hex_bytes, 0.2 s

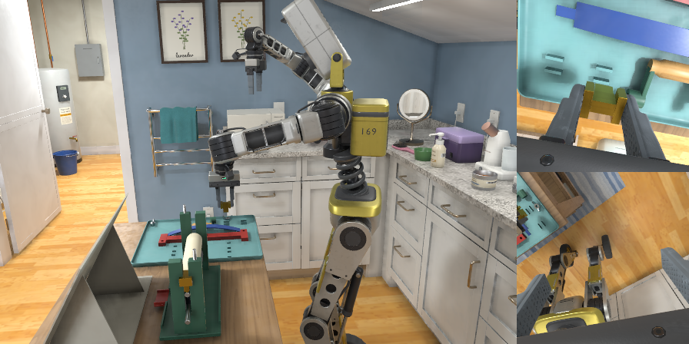R -16 154 1685, 0 100 0, 25 0 97, 110. L -134 547 1445, 0 100 0, -100 0 -9, 37. Base. Camera 635, -1 28 96, 100 2 0

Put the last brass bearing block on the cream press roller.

80080080080080080000087B82879B7FF800890C2C800800800
